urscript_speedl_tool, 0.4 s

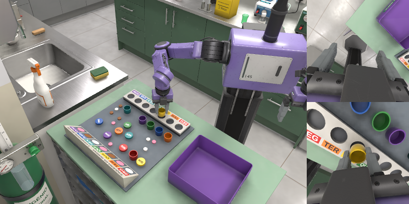R 51 888 920, 0 100 1, -100 0 -10, 37. L 501 640 627, 0 100 0, -98 0 17, 94. Base. Camera 1845, 1 67 74, 100 -1 0

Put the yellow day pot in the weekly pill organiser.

speedl(in_tool([0.001, -0.001, 0.030, 0.00, 0.00, 0.00]), a=5) # right
rq_move(167) # right
speedl(in_tool([0.000, 0.000, 0.000, 0.00, 0.00, 0.00]), a=5) # left
rq_move(0) # left
set_base([0.000, 0.000, 0.000])
